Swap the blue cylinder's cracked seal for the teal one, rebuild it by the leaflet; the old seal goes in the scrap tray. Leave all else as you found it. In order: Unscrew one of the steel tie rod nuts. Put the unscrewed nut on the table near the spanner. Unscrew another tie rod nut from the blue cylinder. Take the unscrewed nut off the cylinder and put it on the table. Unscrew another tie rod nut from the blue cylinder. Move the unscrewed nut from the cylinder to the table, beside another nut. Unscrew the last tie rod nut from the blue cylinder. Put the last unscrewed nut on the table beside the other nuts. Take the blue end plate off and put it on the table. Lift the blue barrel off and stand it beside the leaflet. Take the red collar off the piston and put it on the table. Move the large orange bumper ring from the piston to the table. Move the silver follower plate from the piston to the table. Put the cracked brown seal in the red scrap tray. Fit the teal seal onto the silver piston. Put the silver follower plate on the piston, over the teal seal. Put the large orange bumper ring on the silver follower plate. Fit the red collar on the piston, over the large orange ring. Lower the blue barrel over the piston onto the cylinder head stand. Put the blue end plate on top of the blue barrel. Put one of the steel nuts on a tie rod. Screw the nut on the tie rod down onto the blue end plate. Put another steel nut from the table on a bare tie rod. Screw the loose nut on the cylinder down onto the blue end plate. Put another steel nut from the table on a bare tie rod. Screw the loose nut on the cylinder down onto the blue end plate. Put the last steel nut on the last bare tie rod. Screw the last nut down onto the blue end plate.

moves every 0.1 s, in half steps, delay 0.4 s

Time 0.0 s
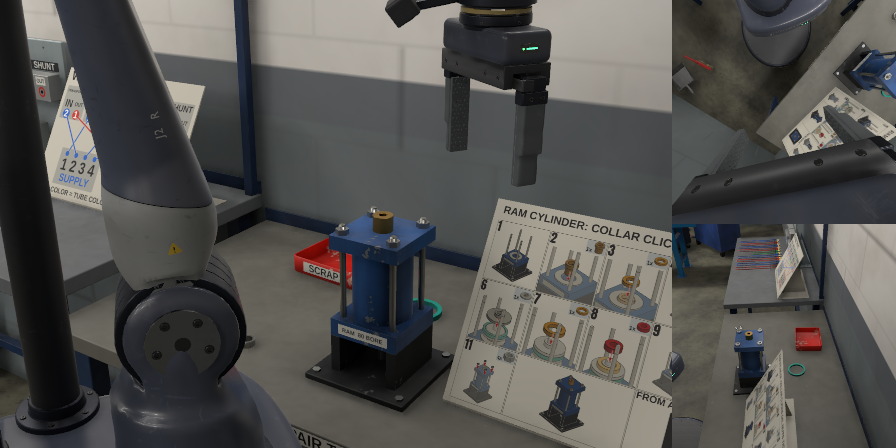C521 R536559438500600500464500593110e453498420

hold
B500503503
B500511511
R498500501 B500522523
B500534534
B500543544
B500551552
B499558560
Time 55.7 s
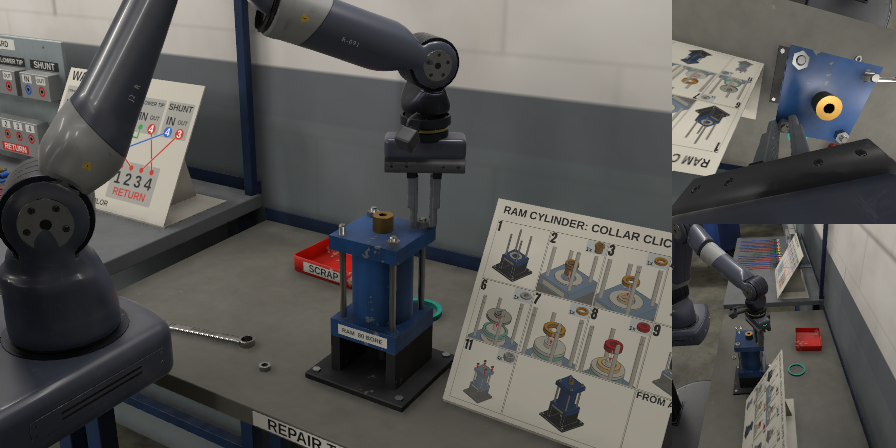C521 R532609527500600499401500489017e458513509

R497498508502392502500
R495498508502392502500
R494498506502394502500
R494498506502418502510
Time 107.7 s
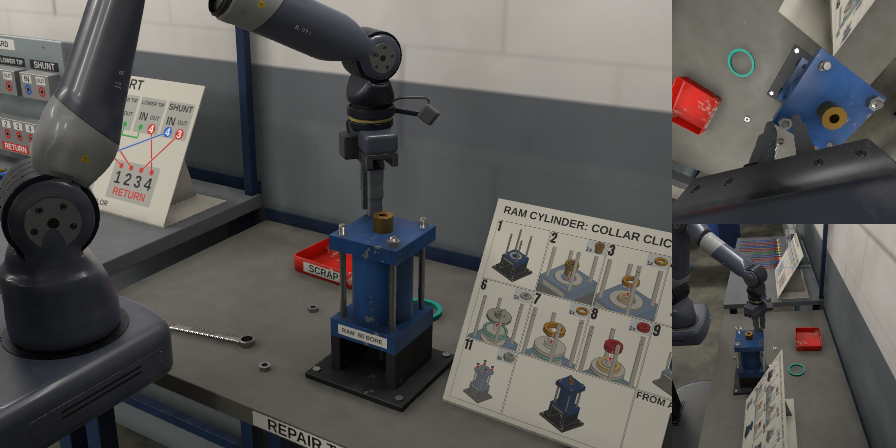C521 R514608541501600500526499403025e446507512

R498498500500608500500
R498498498500608500500
R498500498500608500500
R500500500500606500500
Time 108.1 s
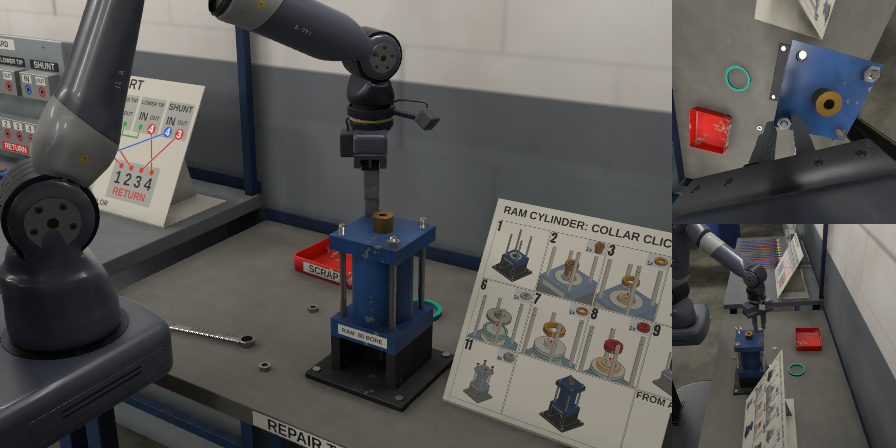C521 R514608541501600500483500401025e446507512

R500500500500608500500
R500498500500606500500
R500498498500606500500
R498500498502608500500
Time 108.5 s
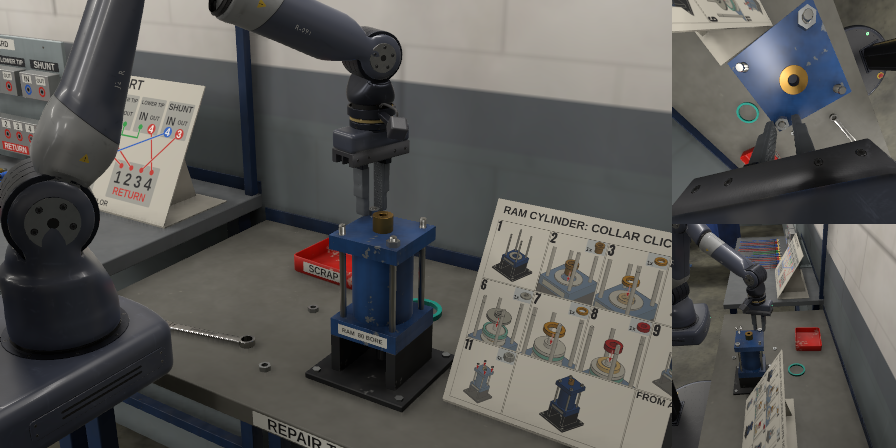C521 R514608541500600500417500444025e446507512

R498500498502608500500
R500498500500606500500
R500498500500604500500
R498500500500606500500
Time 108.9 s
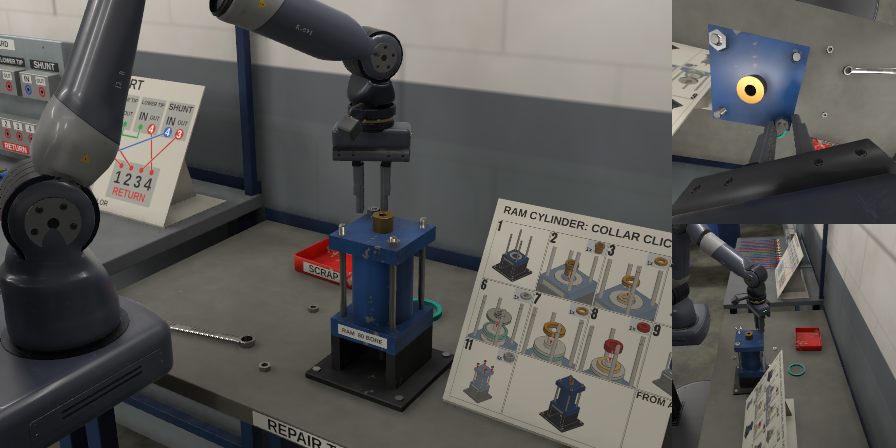C521 R514608541500600500402500521025e446507512

R498500498500606502500
R500500498502606500500
R500498498502608500500
R498498500500608500500
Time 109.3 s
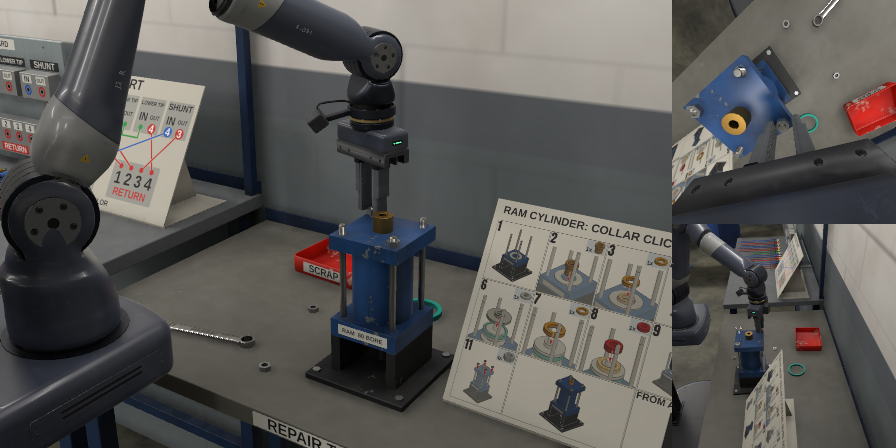C521 R514608541501600500448500585025e446507512

R500500500500606500500
R500500500500608500500
R500498498500606500500
R498498498500606500500
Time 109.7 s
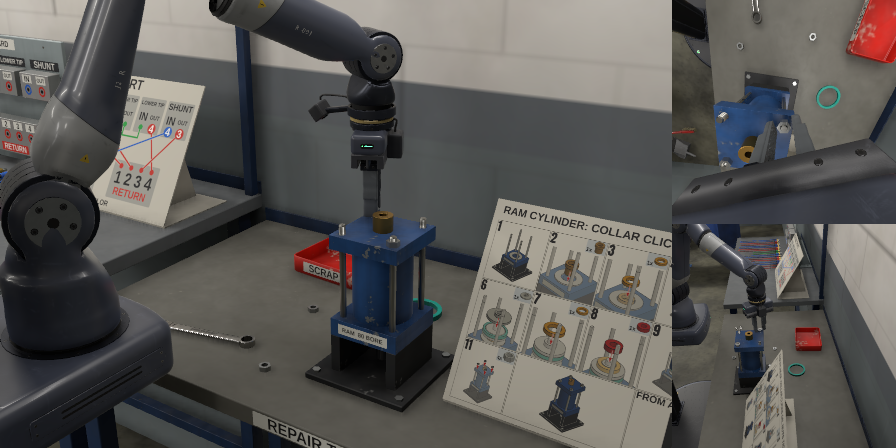C521 R514608541500600500526500597025e446507512

R498500500500606500500
R500500500500606500500
R500500498500582500500
R498498498500540500500
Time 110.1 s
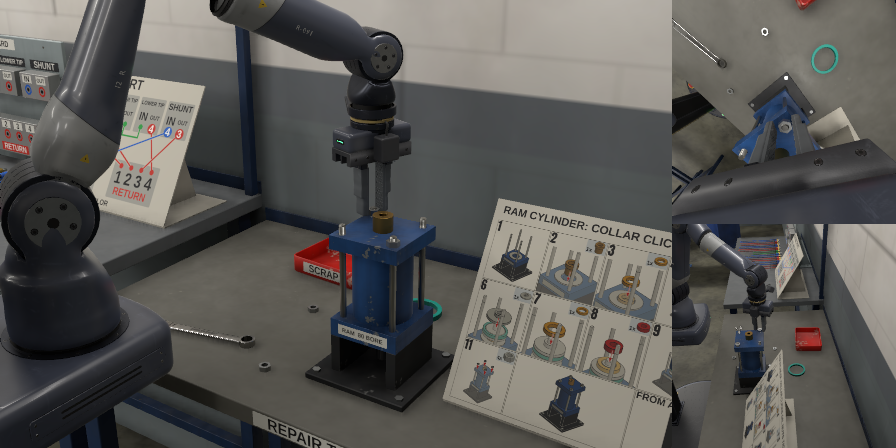C521 R514608541500600500592500540025e446507512

hold
hold
hold
hold
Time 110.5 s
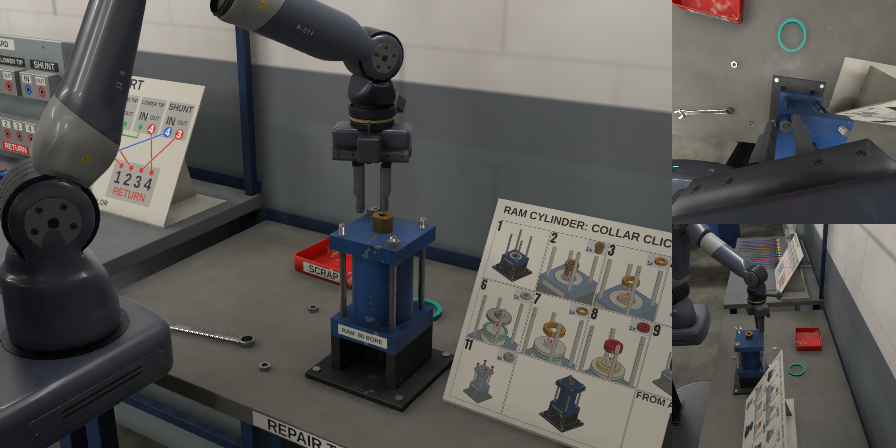C521 R514608541500600500597500478025e446507512

R500500500500500500487
hold
hold
hold
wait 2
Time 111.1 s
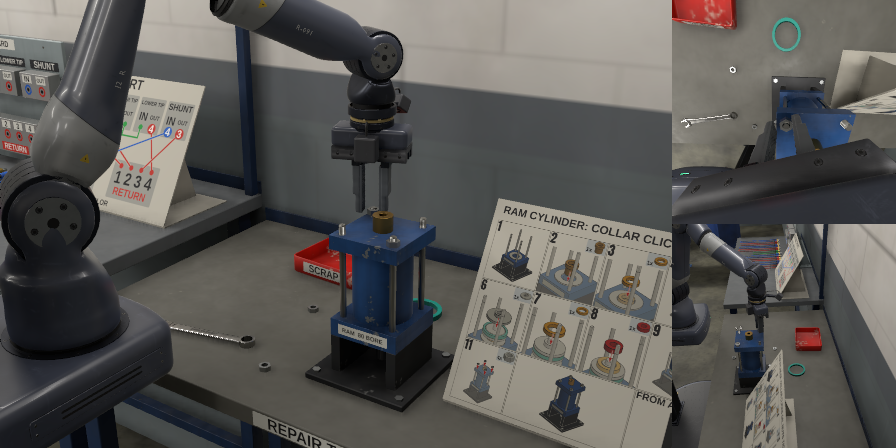C521 R514608541500600500596500473024e446507512

R494500498500474500500
R494500498500432500500
R494500498500402502500
R494500498500394502500
R494500498500392502500
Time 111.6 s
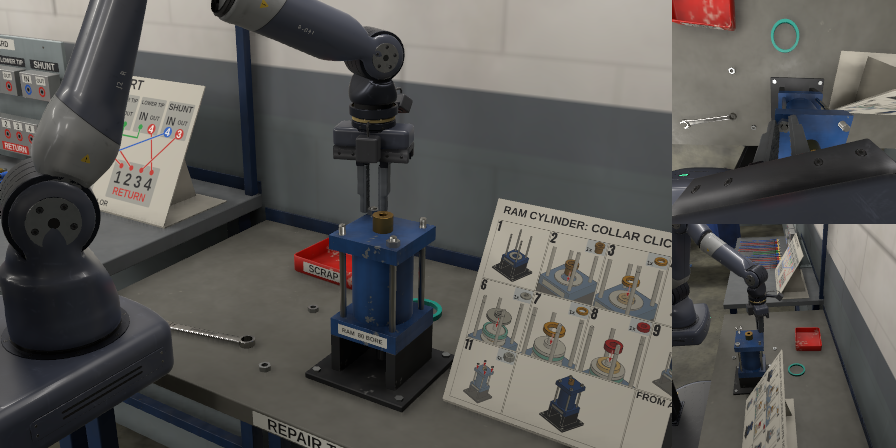C521 R515608541500600500596499473017e446507512

R496500498500392502500
R496500498500392500500
R496500500500392500500
R496500500498394500500
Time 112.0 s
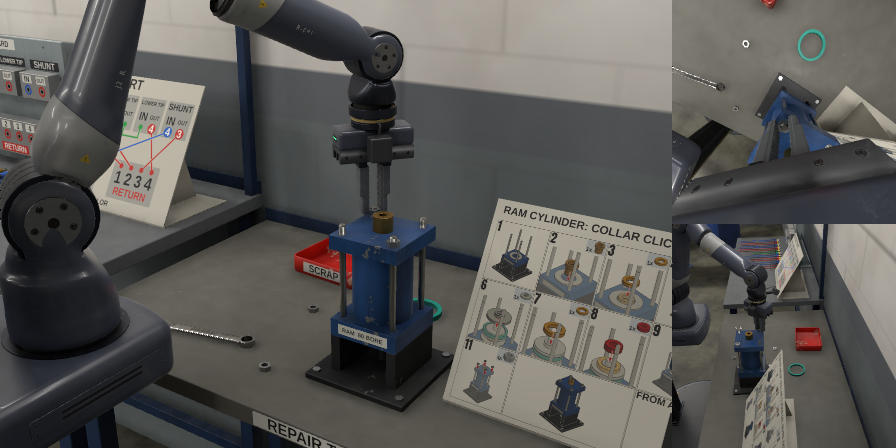C521 R514608541501600500594499535017e446507512

R498500500498392500500
R498500500500392500500
R498498502500394502500
R498498502500392500500
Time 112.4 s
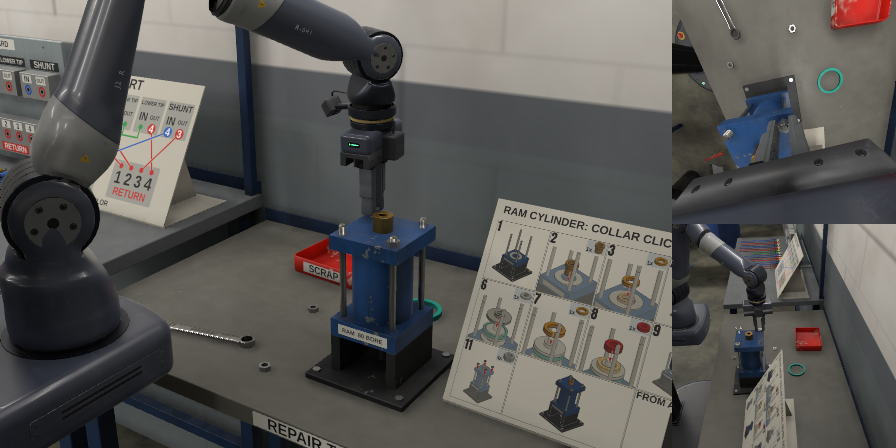C521 R514608541501600500540499592017e446507512

R498498502500392500500
R496498504500392500500
R496498504500392500500
R496498504500394500500
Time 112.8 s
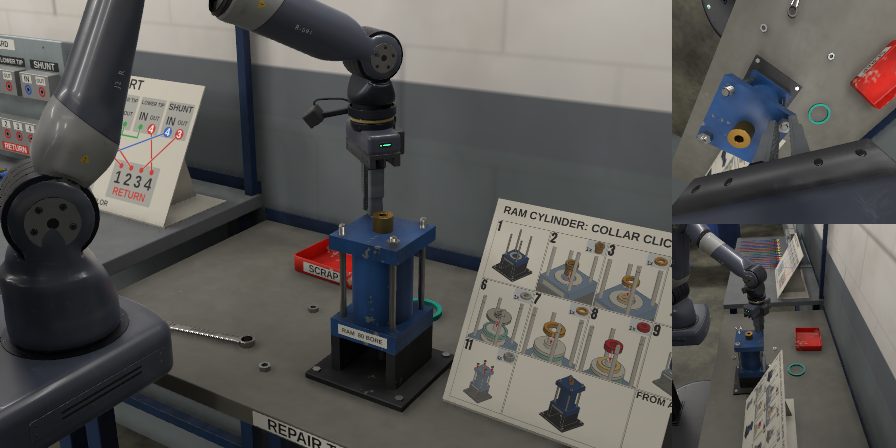C521 R514608540500600500461500592017e446507512

R496498504500394502500
R494498504500392502500
R494498504502392502500
R494500504502392502500
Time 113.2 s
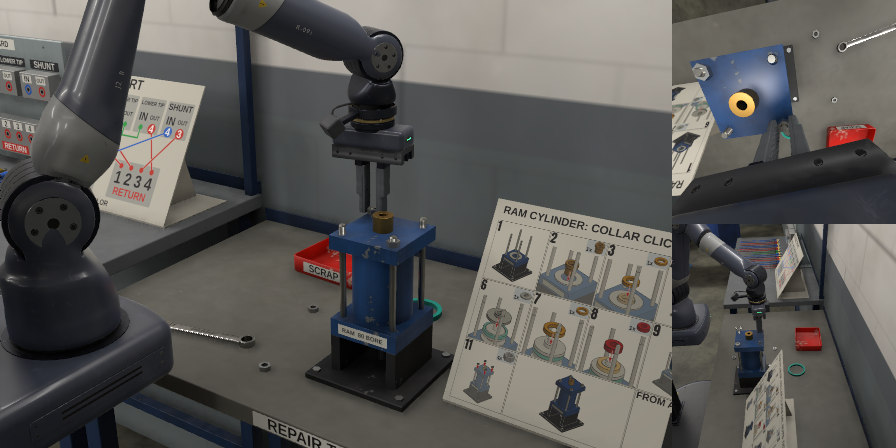C521 R514608540501600499407501536017e446507512

R492500505500390502500
R492498505500394502500
R492500505500394502500
R492500505500392502500
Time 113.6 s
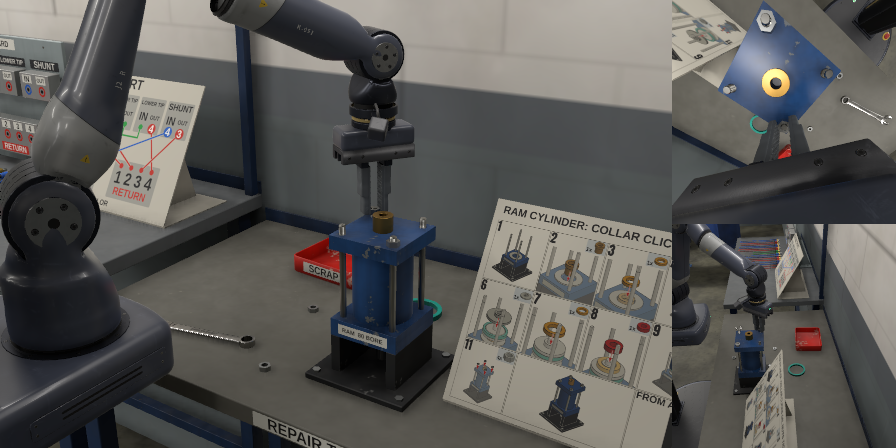C521 R515608540501600499409500458017e446507512

R490498503500392502500
R490500503500418502510
R490500503500458502508
R494498500
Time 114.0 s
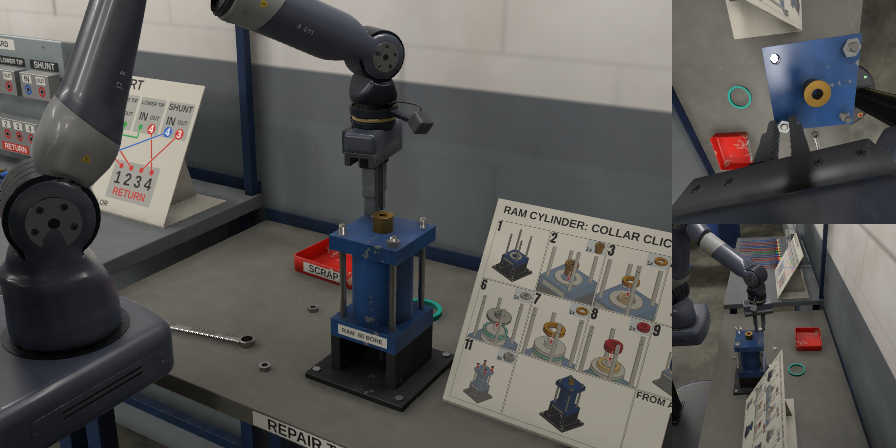C521 R515608540501600499468500405017e446507512

hold
R500498498502526502500
R500500500502568502500
R500500500500596500500
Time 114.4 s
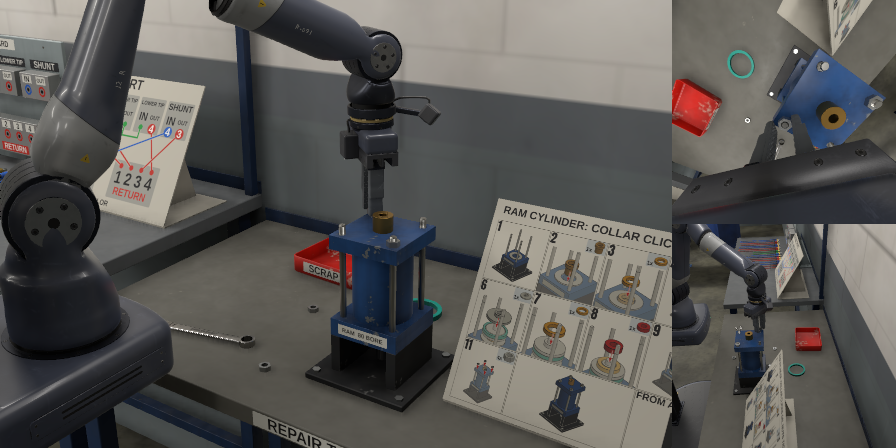C521 R514608541501600499525499403025e446507512

R500500500500606500500
R498498498500606500500
R498498498500608500500
R500500500500608500500
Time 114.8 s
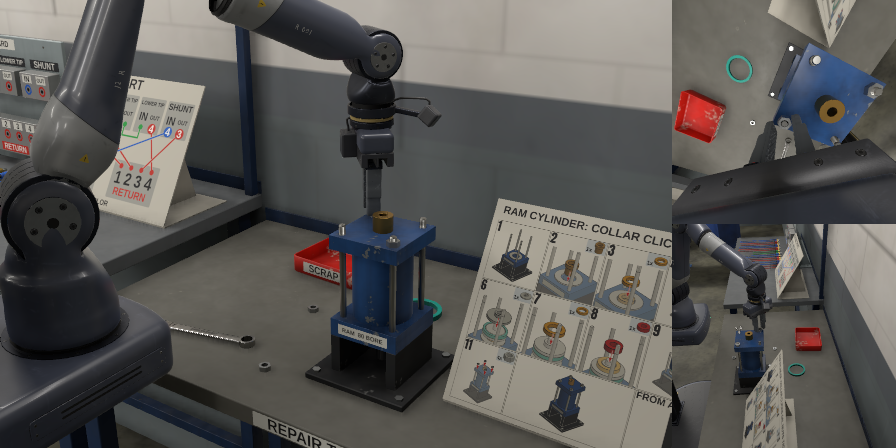C521 R514608541500600500502500400025e446507512

R500500500500606500500
R500498498500606500500
R498498498500606500500
R498500498500606500500
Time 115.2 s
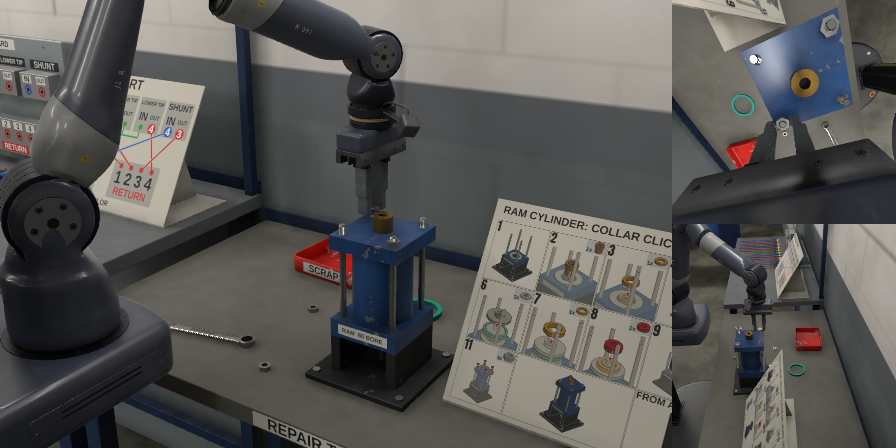C521 R514608541500600500430500429025e446507512

R500500500500608500500
R500500500500606500500
R500498500502608500500
R498498498502608500500
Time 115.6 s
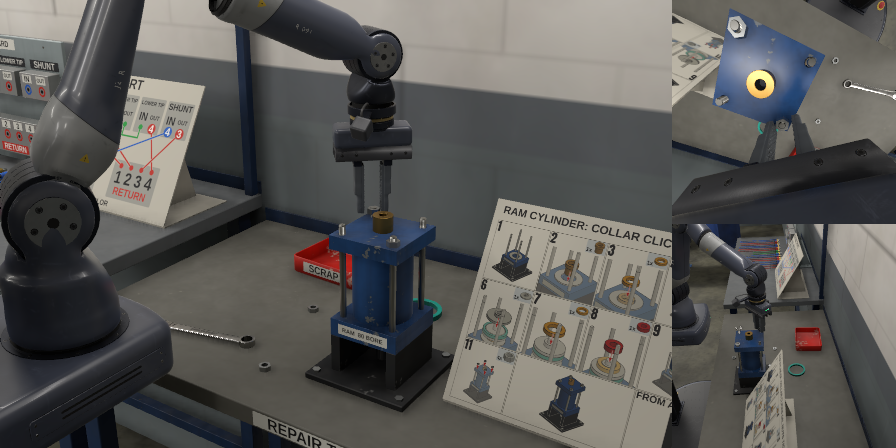C521 R514608541500600500400500501025e446507512

R498500498500606500500
R500500500500606500500
R500498500500608500500
R498498498500606500500
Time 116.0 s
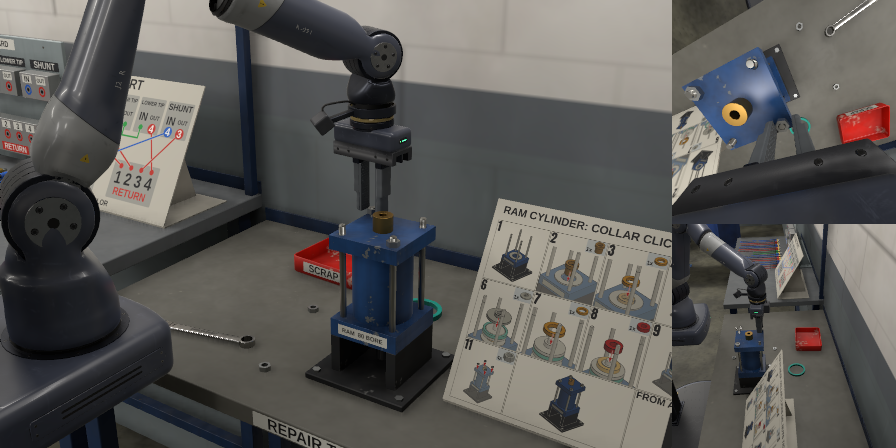C521 R514608541500600500432500573025e446507512

R498500498502604500500
R500500500502606500500
R500498500500608500500
R500498500500608500500
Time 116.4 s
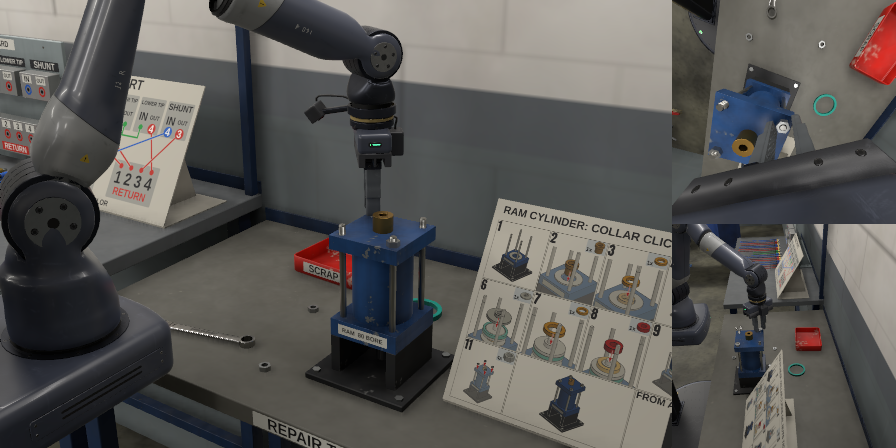C521 R514608541500600500506500600025e446507512

R500500498500606500500
R500500498500606500500
R498500498500606500500
R498498500500584500500
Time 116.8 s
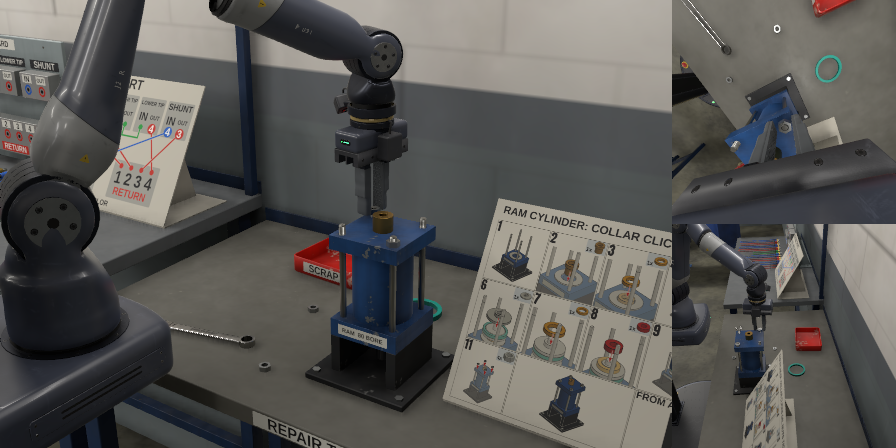C521 R514608541500600500576500565025e446507512

R500498500500540500500
hold
hold
hold
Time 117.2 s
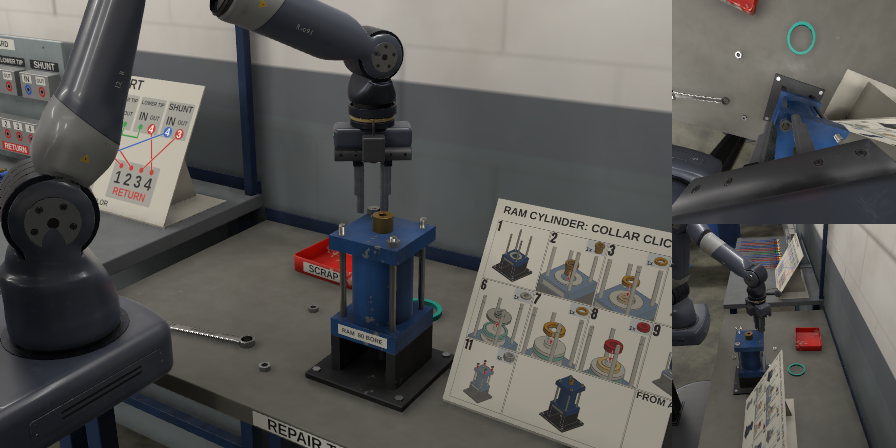C521 R514608541500600500600500491025e446507512

hold
R498500498502500500487
hold
R496500498500500500500
hold
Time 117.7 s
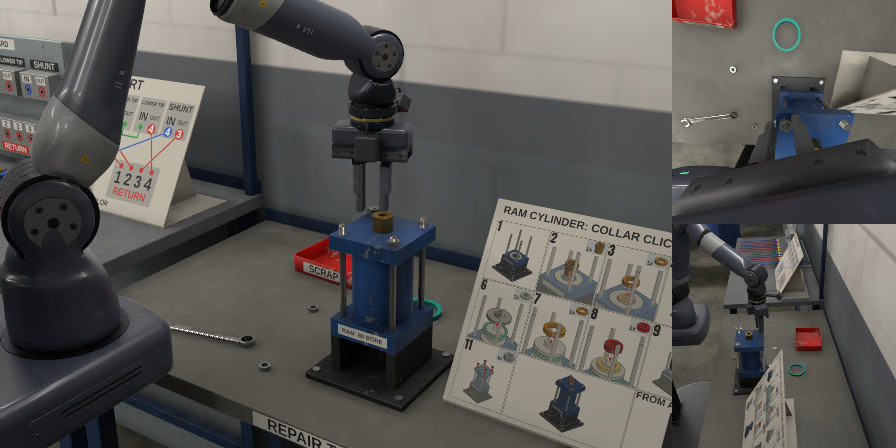C521 R514608541500600500596500474025e446507512

R494498500500476500500
R494498500500434502500
R494498500498404502500
R494498500498392500500
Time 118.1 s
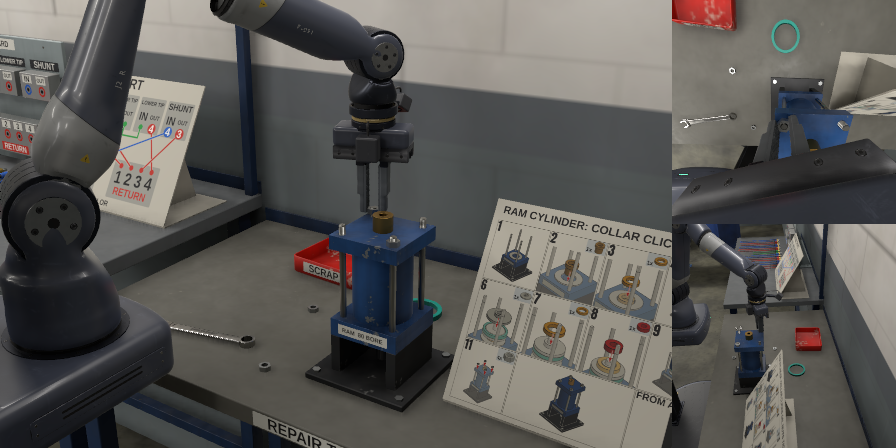C521 R515608541501600500596499474017e446507512

R494498500500390500500
R496498500500390502500
R496498500500392502500
R496498500500392502500
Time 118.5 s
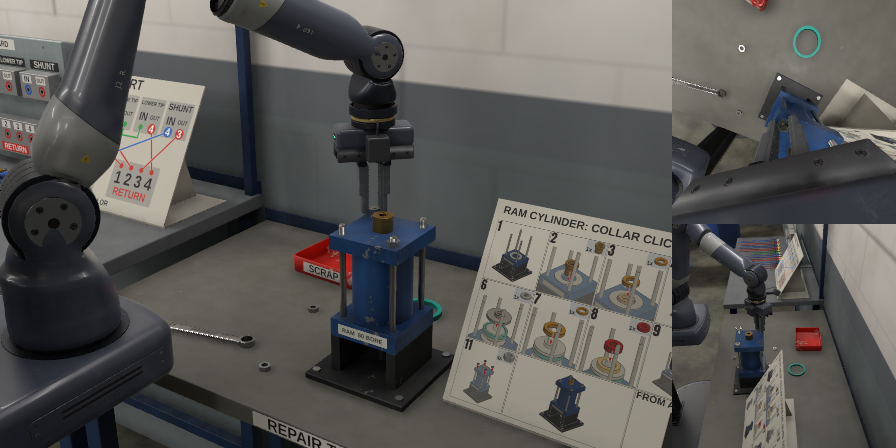C521 R515608541501600500597500525017e446507512

R496498500500392500500
R496496500500392500500
R496496502500390500500
R496496502500390500500
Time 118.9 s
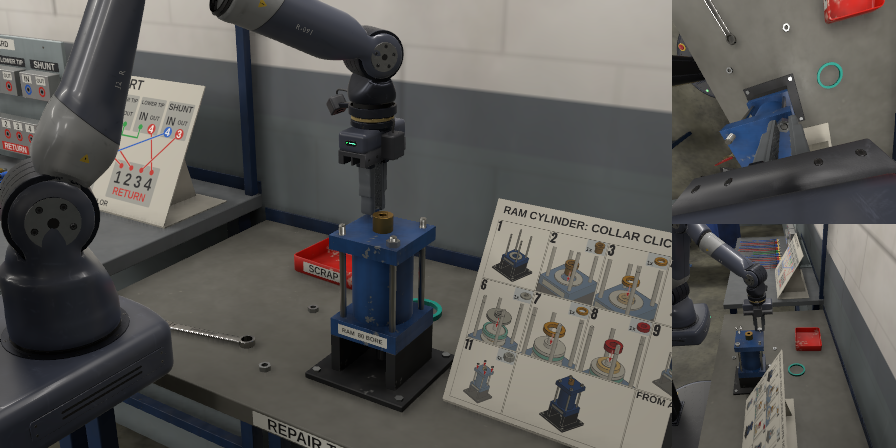C521 R514608540500600500548500588017e446507512

R496496502500392500500
R496496502500392500500
R496496502500390500500
R496496502500390500500
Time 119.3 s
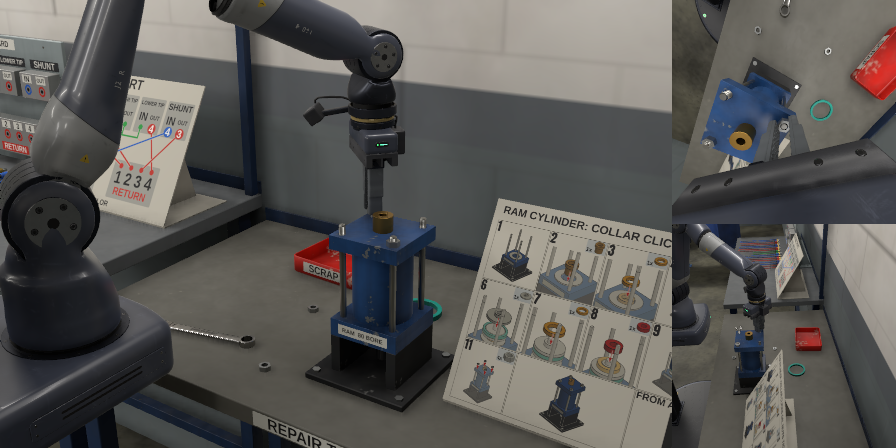C521 R514608540501600500470500595017e446507512

R496496504500390500500
R494496504500392500500
R494496504500392500500
R494496504500390500500
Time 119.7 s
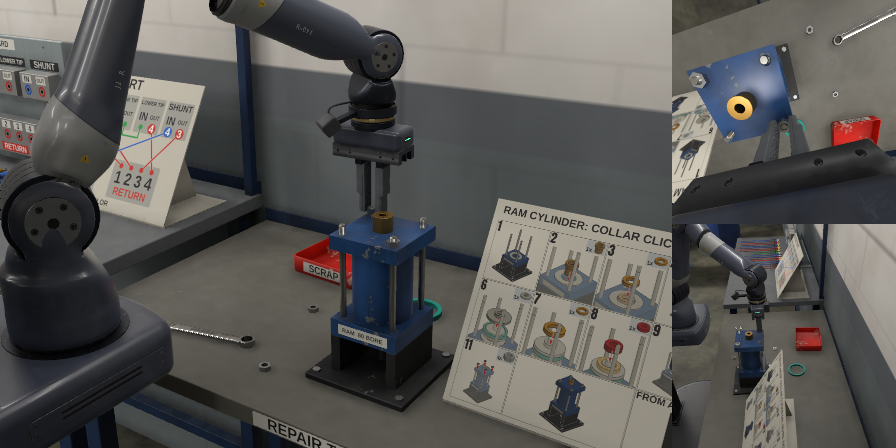C521 R514608540501600500410500544017e446507512

R494494504500392502500
R494494504500390502500
R494498502500414500500
R494498502502460500500
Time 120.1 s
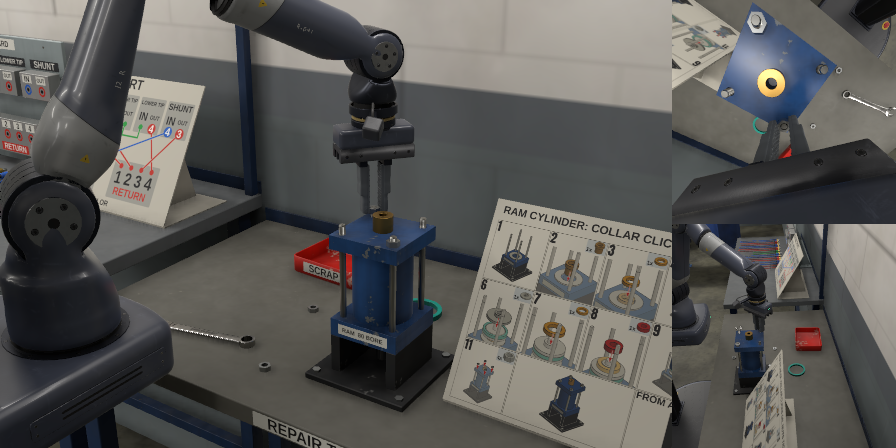C521 R515608540501600500406501466017e446507512

hold
R494498502500498502500
hold
hold
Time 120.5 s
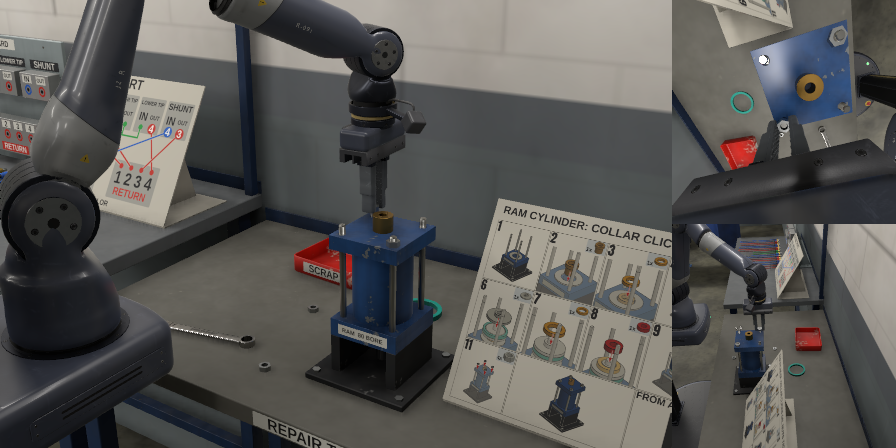C521 R515607540501600499448500415017e446507512

R494486502
R492472505502502502500
R487470509502510502500
R479478515500520500500
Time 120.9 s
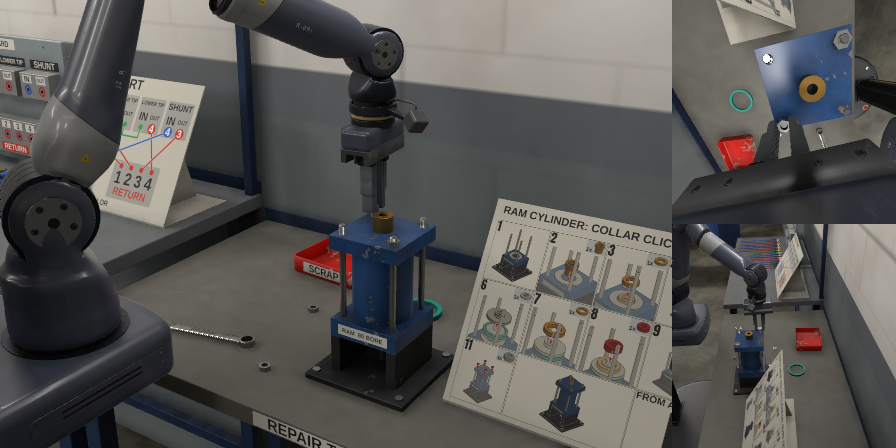C521 R515607540501600499450500414017e446507512

R468492530500526500500
R453502543500532500500
R440514556500540500500
R432526565500546500500
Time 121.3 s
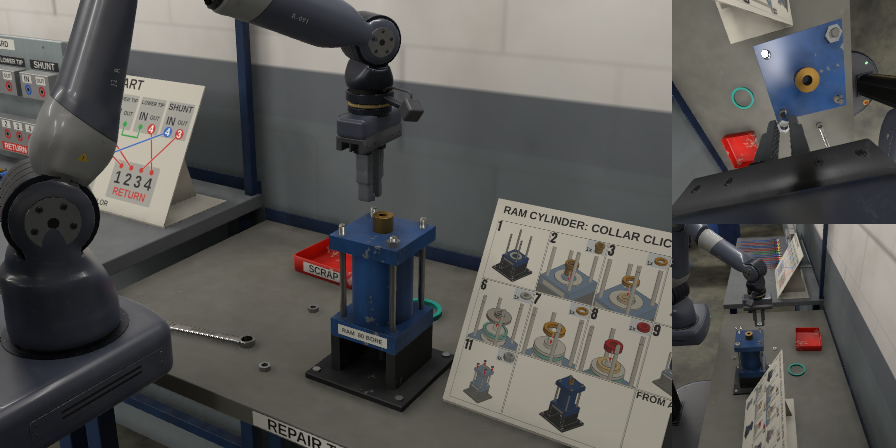C521 R513602542500600500445500417017e444506511

R430538565500550502500
R430548565502552502500
R436562558502552500500
R443572552500550500500
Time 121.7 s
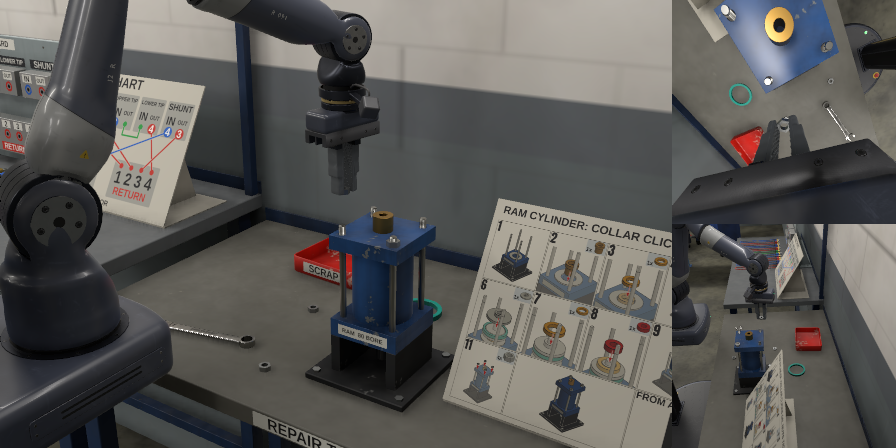C521 R502604552501600500425500434017e439504513

R453580545502550502500
R460586537502552500500
R466594528500552500500
R472598524500550500500
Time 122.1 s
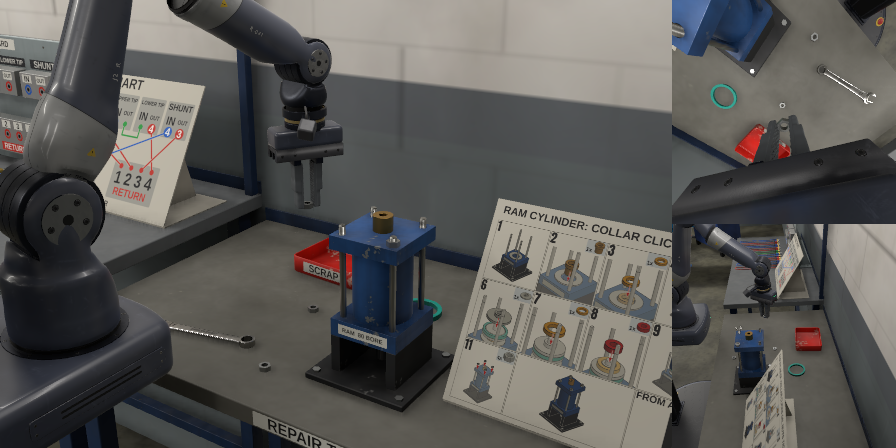C521 R488616566500600499405500468017e437505520

R479602519502552500500
R487598513502550500500
R490590507502546500500
R496578502502538500500
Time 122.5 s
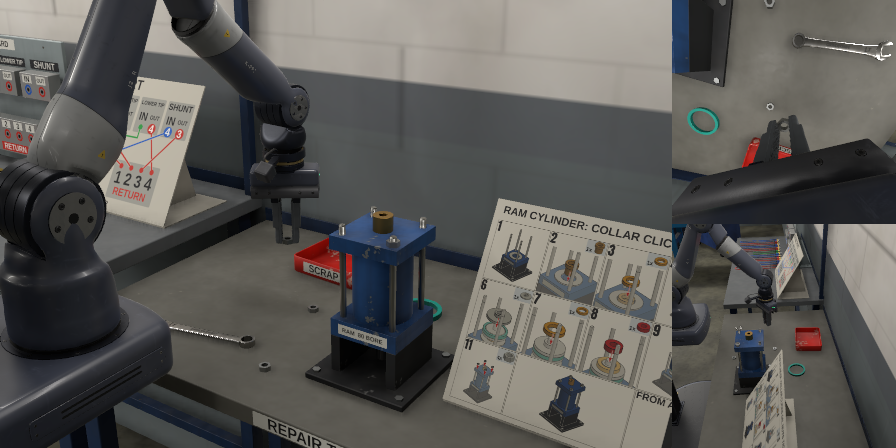C521 R479636575500600499400500506017e441512532

R498560500500526500500
R500544500500514500500
R500530498
R500520498502502500500
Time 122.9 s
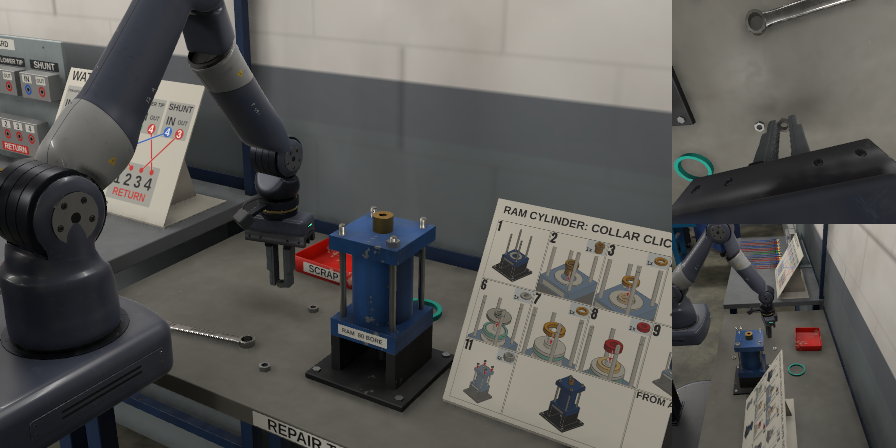C521 R476657577500600500408500540017e449523545

R500510498
hold
hold
hold
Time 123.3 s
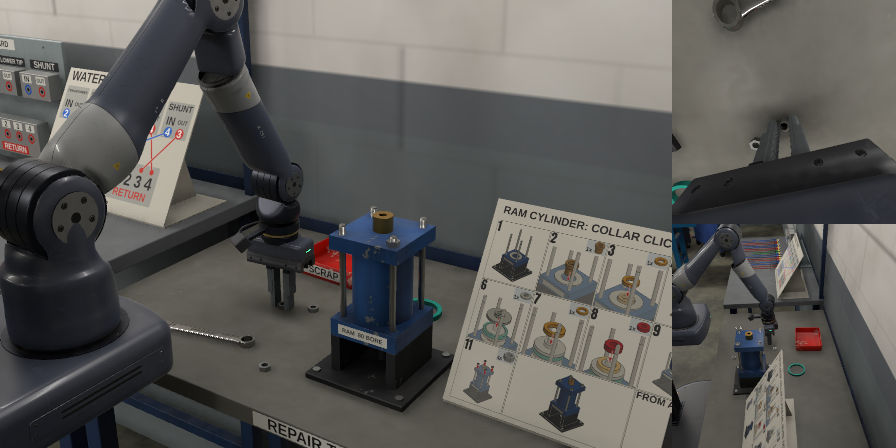C521 R476667578500600500413500549017e453531550

hold
R500500498
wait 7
R500498498500500500512
hold
hold
hold
R500494498
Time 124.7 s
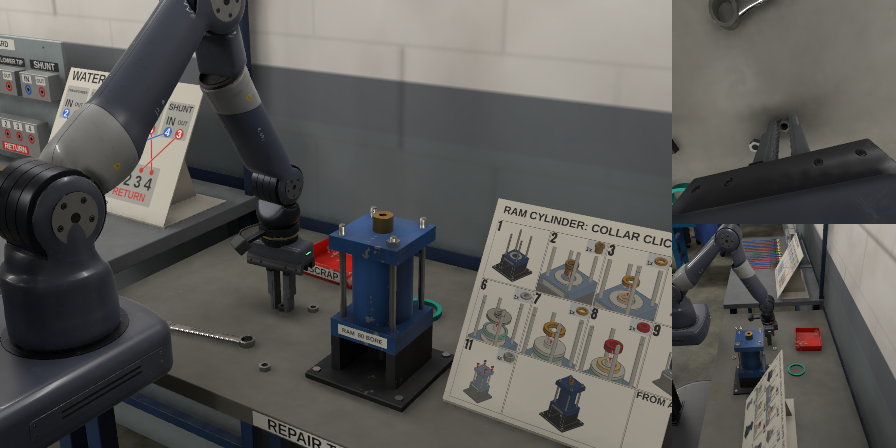C521 R476667578500600500413500549017e454531550

R500478498
R500458498500506500496
R500438496500528500500
R502422494500550500500
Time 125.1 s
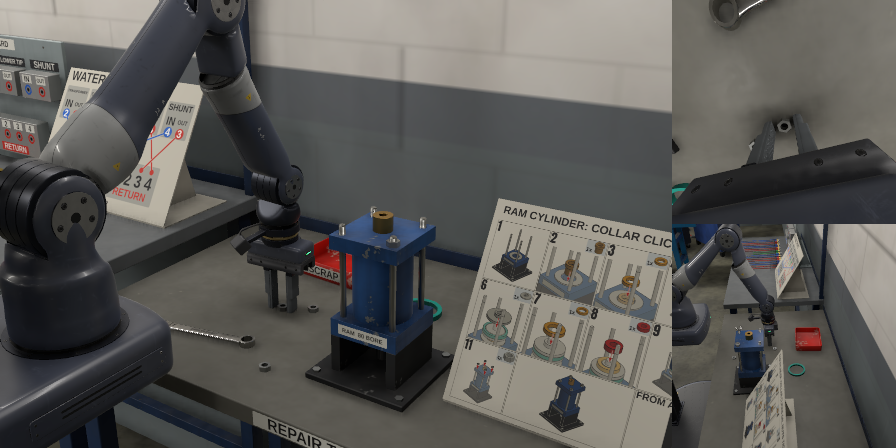C521 R476667578500600500413500549029e454531550

R505408490500566500500
R511402481498576500500
R516400473500580500500
R522406466500578500500
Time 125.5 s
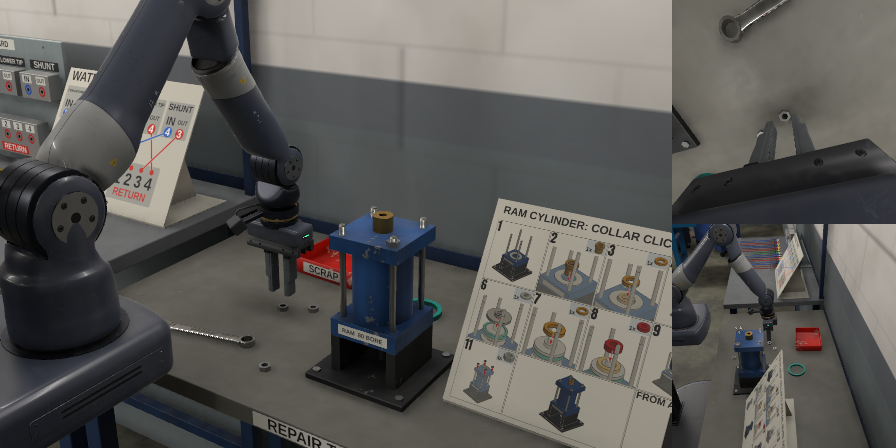C521 R477654577500600500425500566025e448522544

R527408458500580502500
R531414452500580502500
R536422445500578500500
R540428439498578500500
